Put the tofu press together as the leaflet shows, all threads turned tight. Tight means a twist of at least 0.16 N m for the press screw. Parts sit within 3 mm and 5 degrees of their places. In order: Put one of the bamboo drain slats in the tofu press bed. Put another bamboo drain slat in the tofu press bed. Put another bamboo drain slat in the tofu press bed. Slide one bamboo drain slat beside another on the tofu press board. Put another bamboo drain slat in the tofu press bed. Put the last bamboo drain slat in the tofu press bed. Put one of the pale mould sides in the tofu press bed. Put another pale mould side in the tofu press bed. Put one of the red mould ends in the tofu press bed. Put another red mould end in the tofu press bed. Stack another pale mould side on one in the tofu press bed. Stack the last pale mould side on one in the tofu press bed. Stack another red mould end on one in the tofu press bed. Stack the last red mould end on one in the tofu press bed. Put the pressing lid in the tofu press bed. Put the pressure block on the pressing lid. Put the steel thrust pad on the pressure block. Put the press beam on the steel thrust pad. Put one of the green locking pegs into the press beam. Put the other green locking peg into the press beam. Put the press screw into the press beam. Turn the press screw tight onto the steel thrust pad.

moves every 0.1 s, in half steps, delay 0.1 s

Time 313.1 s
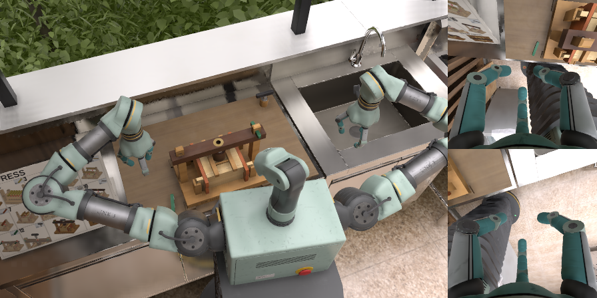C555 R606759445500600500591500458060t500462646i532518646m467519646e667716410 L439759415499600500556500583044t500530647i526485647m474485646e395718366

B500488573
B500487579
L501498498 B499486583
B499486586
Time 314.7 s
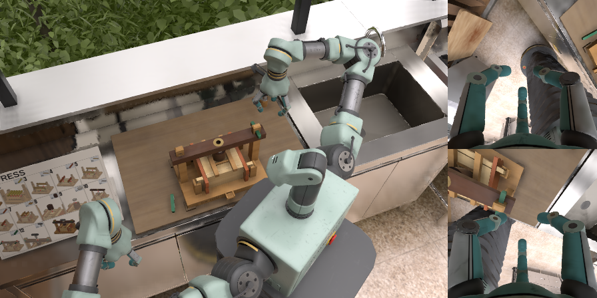C555 R544759474500600500596500527060t500462646i532518646m467519646e611716487 L435759343499600500490500599044t500530647i526485647m474485646e434718275

hold
hold
hold
hold
E492500
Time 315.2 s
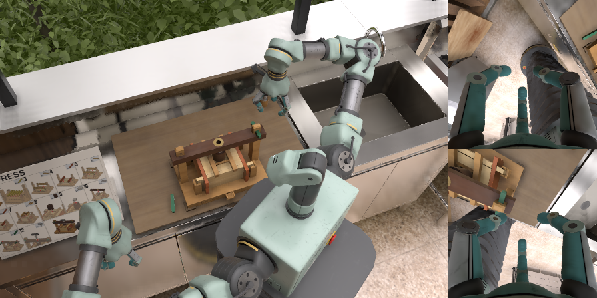C555 R544759474500600500596500526060t500462646i532518646m467519646e611716487 L435759343499600500490500599044t500530647i526485647m474485646e434718275

E470500
E437500
E402500
E374499
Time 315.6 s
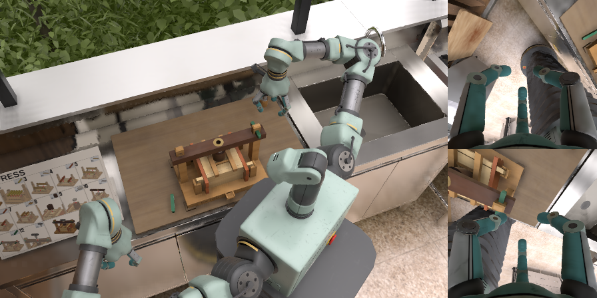C555 R544759474500600500596500526060t500462646i532518646m467519646e611716487 L435759343499600500490500599044t500530647i526485647m474485646e434718275

E360499
E362499
E379500
E410500
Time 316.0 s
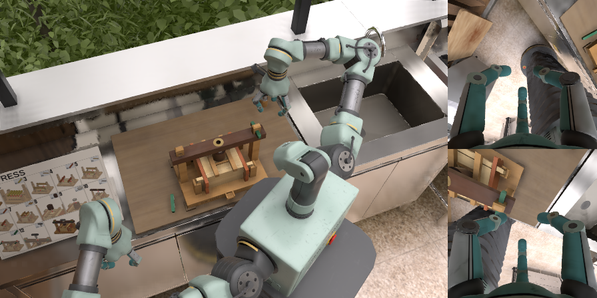C555 R544759474500600500596500526060t500462646i532518646m467519646e611716487 L435759343499600500490500599044t500530647i526485647m474485646e434718275

hold
hold
hold
hold
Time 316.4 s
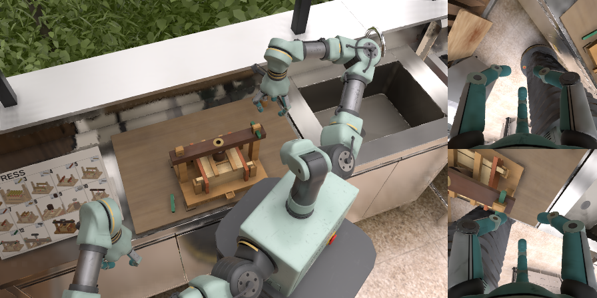C555 R544759474500600500596500526060t500462646i532518646m467519646e611716487 L435759343499600500490500599044t500530647i526485647m474485646e434718275

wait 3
L505496508500494500500t500495500i496503500m504502500
L510496521500486500500
L515514542500474500500i496503500m504502500
L521536559500462500500t500495498i493504498m506503498
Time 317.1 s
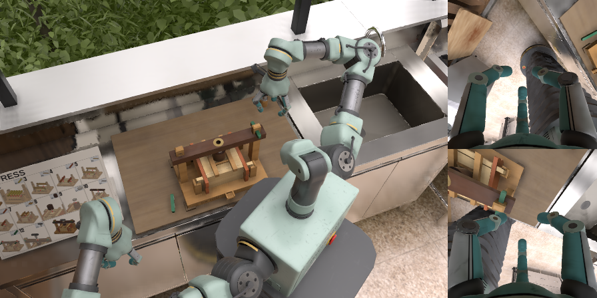C555 R544759474500600500596500526060t500462646i532518646m467519646e611716487 L436759345500600500486500599036t500525647i523487647m477487646e433717277

L524558573500454500500t500499500i499500500m501501500
L527568578500450500500
L526572580502450501500t500502501
L529572579502450501500
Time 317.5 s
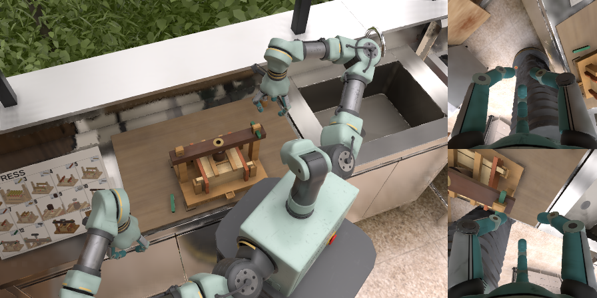C555 R544759474500600500596500526060t500462646i532518646m467519646e611716487 L438766354499600499467501594031t500524646i520488646m479488646e429717286

L529572579502450501500
L529572579502448501500
L526572580502448501500
L526572580503448499500
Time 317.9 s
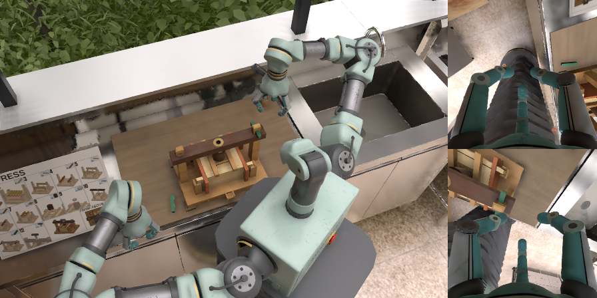C555 R544759474500600500596500526060t500462646i532518646m467519646e611716487 L442777366499600499443500582033t500525647i521488647m479488646e423721299

L526572580503448499500
L526572580502448501500
L526572580502448501500
L529572579502448501500
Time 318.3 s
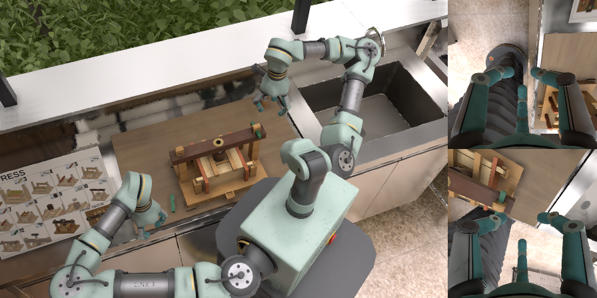C555 R544759474500600500596500526060t500462646i532518646m467519646e611716487 L447790380500600499421500561033t500525647i521488647m479488646e419730318

L527572578502448501500e500552594
L527572578500450500500
L527572578500450500500
L526572580500450500500
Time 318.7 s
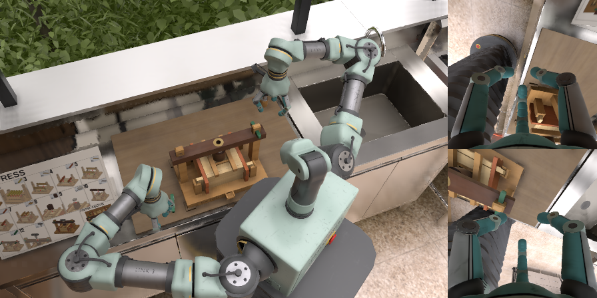C555 R544759474500600500596500526060t500462646i532518646m467519646e611717487 L451802393500600499407500538033t500525647i521488647m479488646e419738332

L526572580502448501500
L527572578502448501500
L525572577502448501500
L524568573502452501500
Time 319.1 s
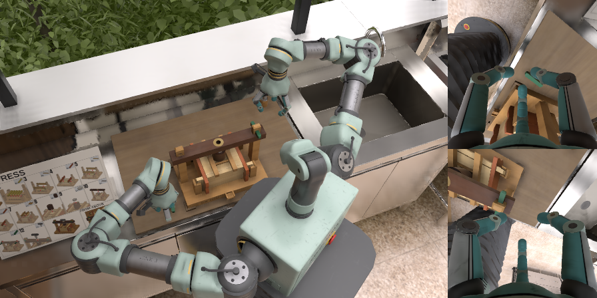C555 R544759474500600500596500526060t500462646i532518646m467519646e611717487 L454812404500600499401500515033t500525647i521488647m479488646e421746343

L522558563502458501500
L518544549502468501500
L511528529502478501500
L505514515
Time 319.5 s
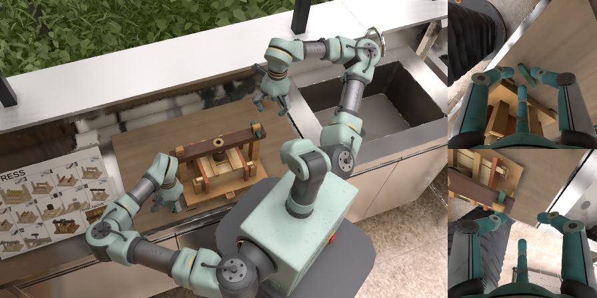C555 R544759474500600500596500526060t500462646i532518646m467519646e611716487 L458822416500600499401500489033t500525647i521488647m479488646e426756354

hold
hold
hold
hold
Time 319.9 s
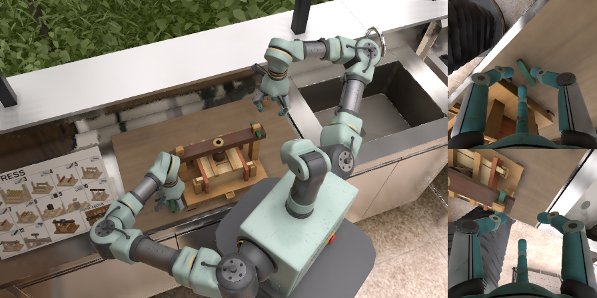C555 R544759474500600500596500526060t500462646i532518646m467519646e611716487 L458824417500600500401500486033t500525647i521488647m479488646e427756355

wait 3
L499498496
hold
hold
L498510495
L498522495501502498500t500495500i496502500m503501500
L498532495t500488500i490506500m510505500
L499532496t500488500i490506500
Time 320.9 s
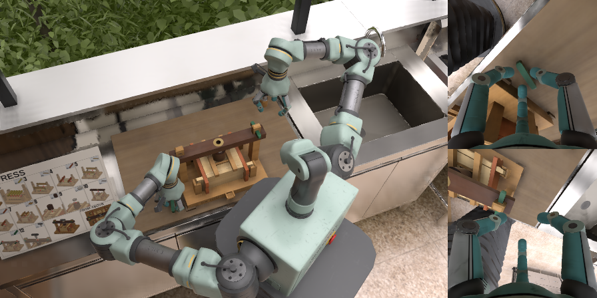C555 R544759474500600500596500526060t500462646i532518646m467519646e611716487 L458826417500600500401500486026t500520647i518489647m481489647e427758354

L499522496t500497499i497502499m503502499
Lt500495497i494504496m506504496
Lt500491495i491507494m508506495
hold
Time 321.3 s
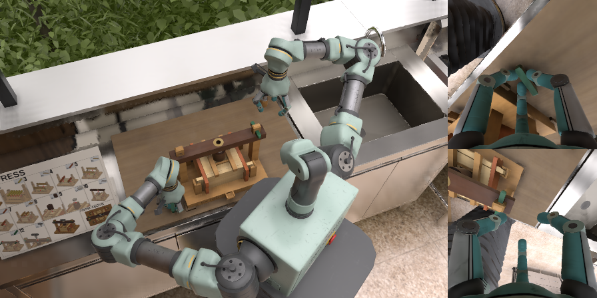C555 R544759474500600500596500526060t500462646i532518646m467519646e611716487 L458829417500600500401500487013t500516646i511492645m489492645e427760354

L501500498i494506497
Li496506497m504505497
hold
Li498506498m502505498
L501496498
L501480498
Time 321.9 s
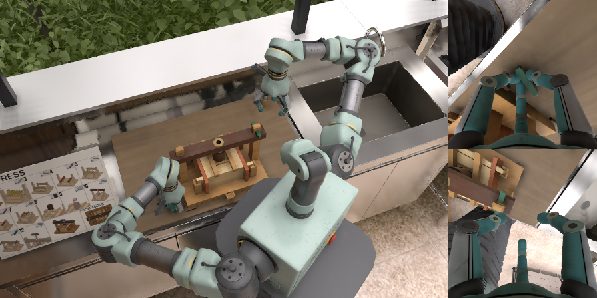C555 R544759474500600500596500526060t500462646i532518646m467519646e611716487 L458829417500600500401500487009t500516646i507492643m493492643e427760354

L501460498
L501428498
L501404496
L503386497t500491496m501506499
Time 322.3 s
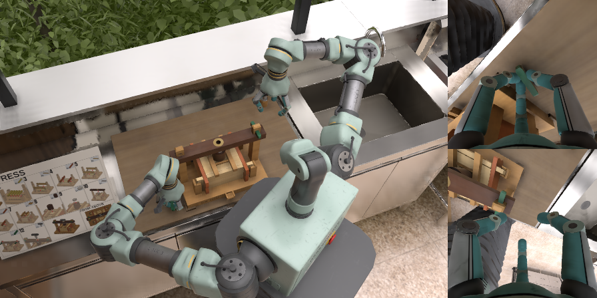C555 R544759474500600500596500526060t500462646i532518646m467519646e611716487 L458823417500600500401500487009t500516646i507492644m492492643e426755354

L505380498499498502500
L515378501499496502500
L525380503499492504500i499507498m501506498
L540382506498486506500
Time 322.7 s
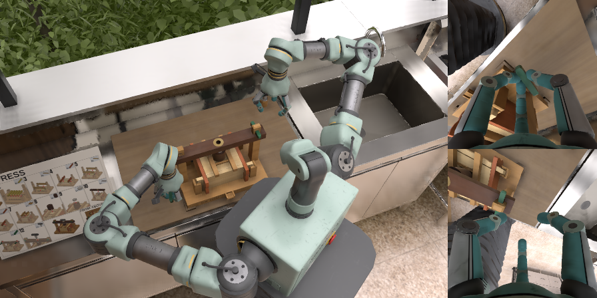C555 R544759474500600500596500526060t500462646i532518646m467519646e611716487 L459806417500600500401500485009t500516646i507492644m492493644e426743355

L552388509497482509500
L564392513498478512500
L568400517498476512500
L561414525498478512500
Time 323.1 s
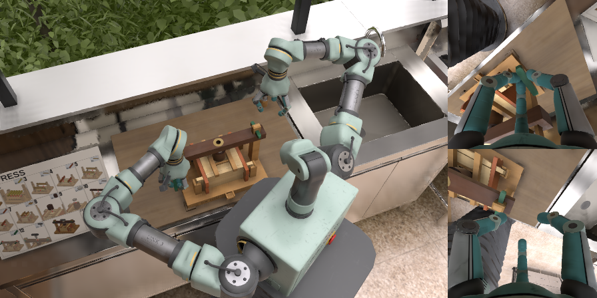C555 R544759474500600500596500526060t500462646i532518646m467519646e611717487 L466789419495600499403495476009t500516646i507493644m492493644e430731363

L549432535497480509500
L525460541
L506484541
L496498528
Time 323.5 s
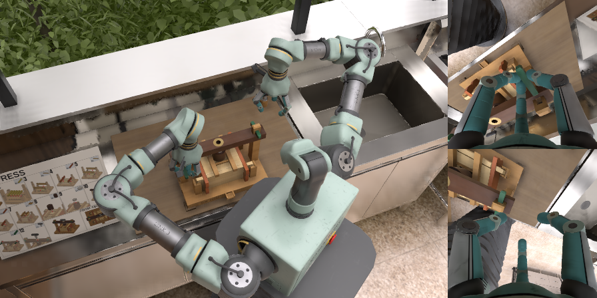C555 R544759474500600500596500526060t500462646i532518646m467519646e611716487 L473779423490599497406490467009t500516646i507493644m492493644e435725371

L494502515i500507498m500507498
hold
L500498500502500501500
L501498498
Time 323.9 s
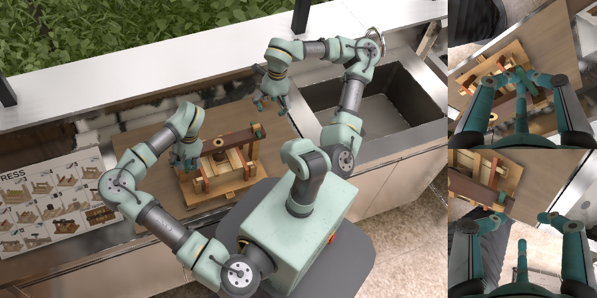C555 R544759474500600500596500526060t500462646i532518646m467519646e611716487 L472779427490599496406489467009t500516647i507493644m492493644e437725373

hold
hold
hold
L499500496
L499504496
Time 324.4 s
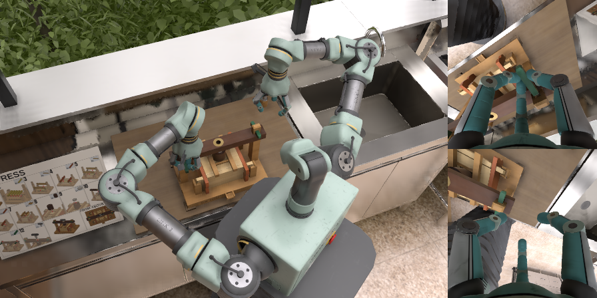C555 R544759474500600500596500526060t500462646i532518646m467519646e611716487 L472779428490599497406489466009t500516647i507493644m492493644e437725373

L499504496501500503500t500490495i501507499m499506499
L499502497
L499498504
L497496509t500491496i496505497m503505497
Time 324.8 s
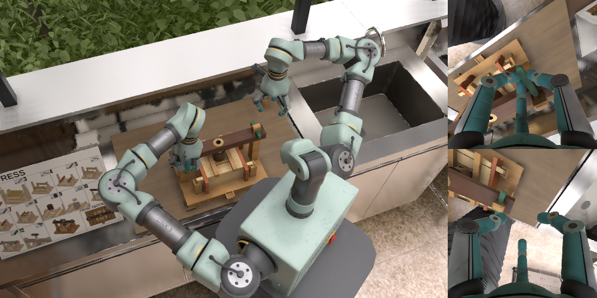C555 R544759474500600500596500526060t500462646i532518646m467519646e611716487 L472780428489599497407489466009t500516646i508493644m492493644e437725373

L495496513
L492496516
L494496517
L492496516
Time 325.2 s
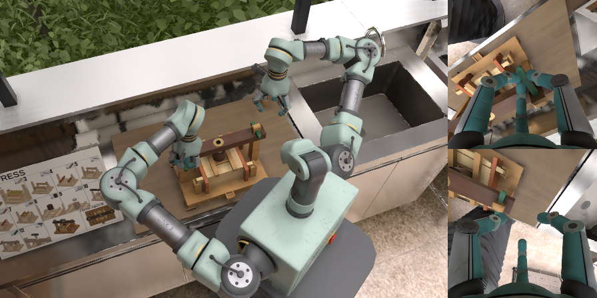C555 R544759474500600500596500526060t500462646i532518646m467519646e611716487 L471780431489599497406488466009t500516646i507493643m492493643e438724374

L496496511
hold
hold
hold
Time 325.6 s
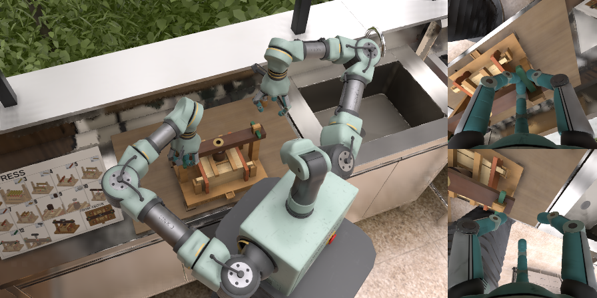C555 R544759474500600500596500526060t500462646i532518646m467519646e611716487 L471780432489599497407489466009t500516646i507492643m492493643e438724375

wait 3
Lt500495498i499503499m501502499
Lt500499500i499500500m501500500
Lt500502500i501499500m499499500
Lt500503500i503499500m497499500
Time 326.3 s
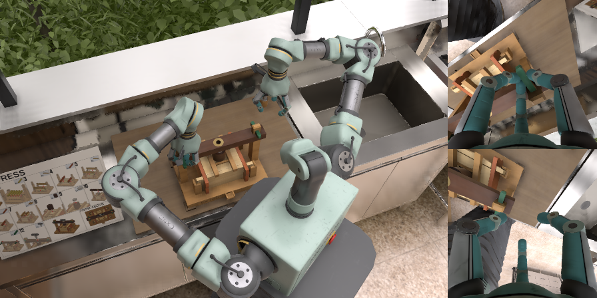C555 R544759474500600500596500526060t500462646i532518646m467519646e611716487 L471780432489599497407488466011t500517647i507492644m492492644e438724375

Lt500504499i504498500m496499500
Lt500508499i509496501m491496501
Lt500510500i514494502m487494502
Li513495502m487495502
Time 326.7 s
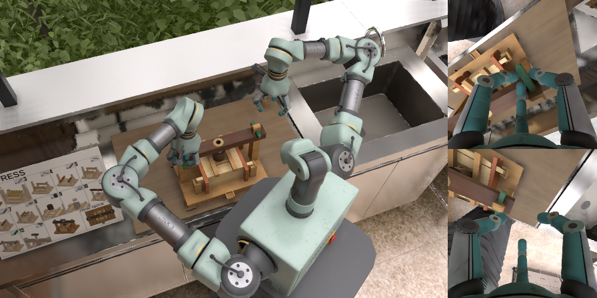C555 R544759474500600500596500526060t500462646i532518646m467519646e611716487 L471780432489599497407488466026t500525646i515488644m484489644e438724375

Li510497502m490497502
Lt500502500
Li503499501m497499501
hold
L499498496501504498500
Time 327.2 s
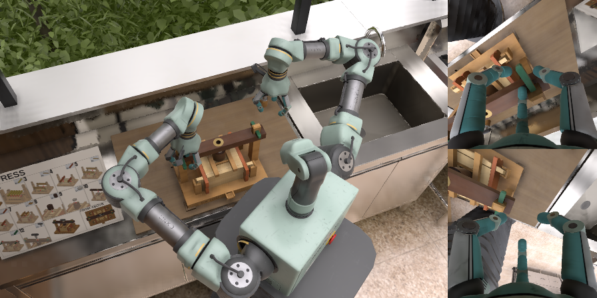C555 R544759474500600500596500526060t500462646i532518646m467519646e611716487 L471780432489599497407488466043t500530647i525485646m475485646e438724375

L500498494501508498500i501500500
L499498491503516497500
L499498491503520497500
L499498491505524498500
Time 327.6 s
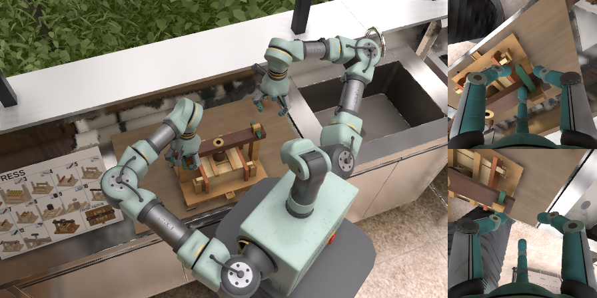C555 R544759474500600500596500526060t500462646i532518646m467519646e611716487 L470780432490599498404490472044t500530647i526485647m474485646e437724374

L500498489503524497500
L502498490503526497500
L502498490503526497500
L499498491503526497500
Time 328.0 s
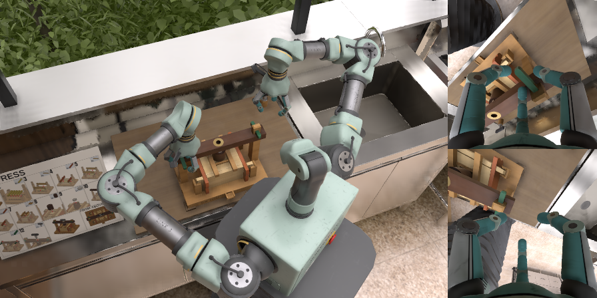C555 R544759474500600500596500526060t500462646i532518646m467519646e611716487 L470780431491600502401492485044t500530647i526485647m474485646e436725372

L499500491506528496500
L498500493506530496500
L498500493506532496500
L496498492503532497500
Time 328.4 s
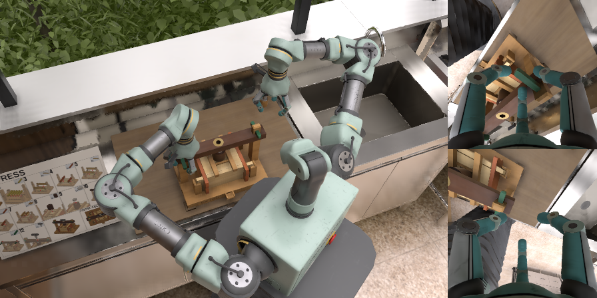C555 R544759474500600500596500526060t500462646i532518646m467519646e611716487 L470780430494600505400494500044t500530647i526485647m474485646e434726369

L496498492503532497500
L496498499503526497500
L493498506503518497500
L492496516503510499500
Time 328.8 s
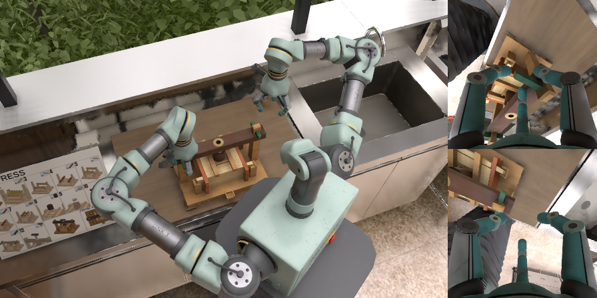C555 R544759474500600500596500526060t500462646i532518646m467519646e611716487 L470780430496600507401495514044t500530647i526485647m474485646e433726368

L490496522
L490496526
L490496526
L490496526
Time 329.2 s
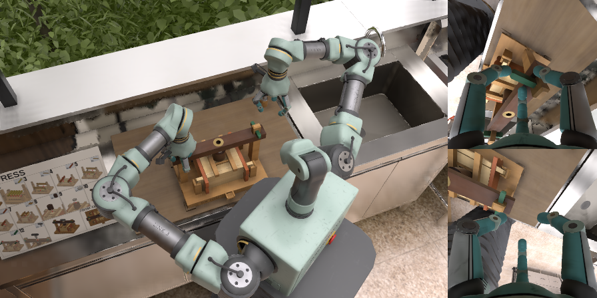C555 R544759474500600500596500526060t500462646i532518646m467519646e611716487 L468780434497600508402496517044t500530647i526485647m474485646e434726369

L491496524
L493496519
hold
hold
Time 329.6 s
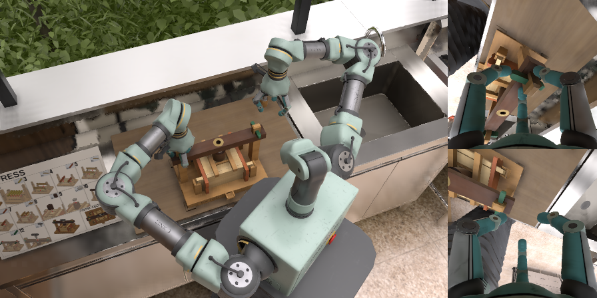C555 R544759474500600500596500526060t500462646i532518646m467519646e611716487 L467780438497600508402496517044t500530647i526485647m474485646e435725371

hold
hold
hold
hold
L499498497
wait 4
R502494507500506500500t500503501i497499501m503499501 L503498492
R502492518500514500500t500511501i490495501m510495501 L503496491
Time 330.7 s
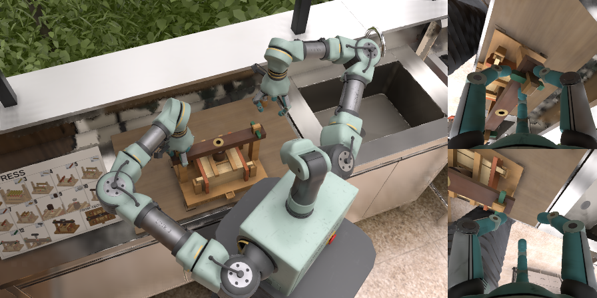C555 R544759474500600500596500526060t500462646i532518646m467519646e611716487 L467780438497600508402496517044t500530647i526485647m474485646e435725371

R503508537500528500500t500511500m510494500 L504486489
R503528555500538500500t500504499i495497499m505497499 L503472492
R505546568500546500500t500513495i484490493m516490493 L501452492
R505556574500550500500t500504499i495497498m504497499 L497438486
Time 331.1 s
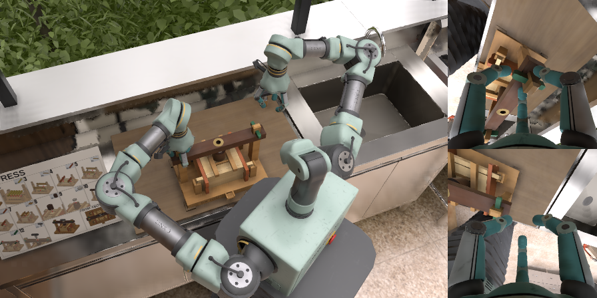C555 R544761480500600500599500513040t500471646i524514646m476514646e612719487 L467778437497600508402496517044t500530647i526485647m474485646e435723371

R506558577502552501500t500511497i487493495m512493495 L485438454500502500500
R505560574502552501500t500496502i506504503m495503503 L472448413499500497500
R505558574502552501500t500496502 L459462379497500497500
R504558572503552499500 L454474359
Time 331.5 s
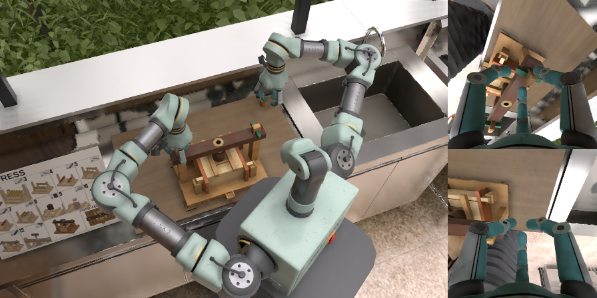C555 R545770491500600500599500489020t500480644i514508643m485508643e614723487 L466770433497600508402496517044t500530647i526485647m474485646e434719366

R505558574503552499500 L451480354496500499500
R506558577501552498500 L451482354496500499500
R506560577500552500500e489514507 L453484355494500498500e463502367
R506560577500550500500 L453484355e471502359
